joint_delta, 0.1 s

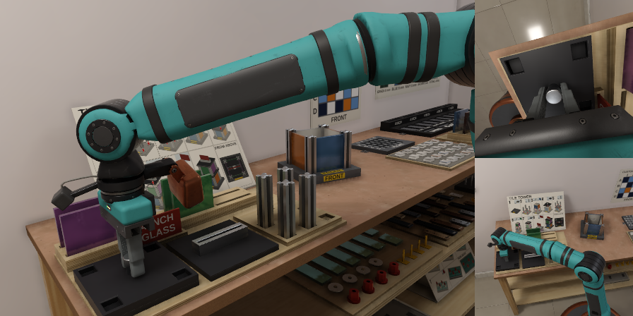R joints -62 11 93 0 75 142, 393 626 46, 0 0 -100, 98 18 0, 28. Base. Camera -189 708 371, 87 -42 -27, -45 -89 -5

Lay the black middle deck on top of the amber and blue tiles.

R500499501500500500472 B500500500
